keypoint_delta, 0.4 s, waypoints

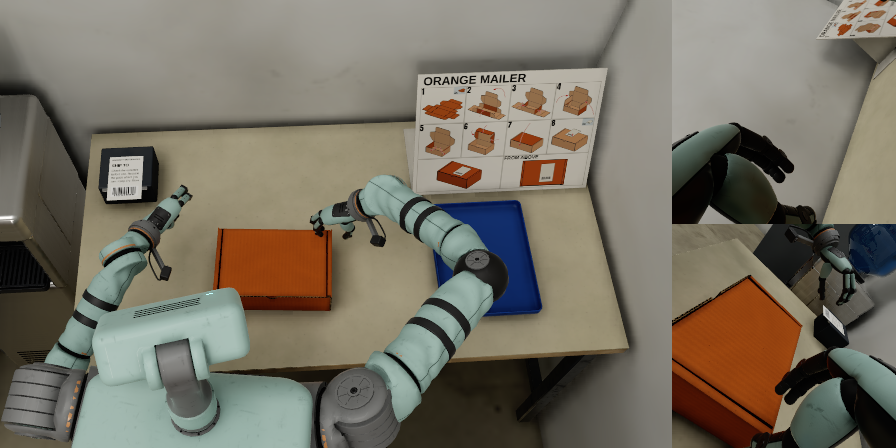R 32 1443 747, 0 100 1, -98 0 17, 40, tips 13 13 104, 17 65 105, 3 66 105. L -290 1419 794, 13 77 62, -50 59 -63, 34, tips 13 -16 104, 17 -62 105, 4 -63 106. Base. Camera 1572, 2 88 47, 100 -3 0

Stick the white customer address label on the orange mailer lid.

R501501500495499501504500500t500500500i501500500m500499500 L434536486492479536454452540t500500499i500500500m500499500 B500500500
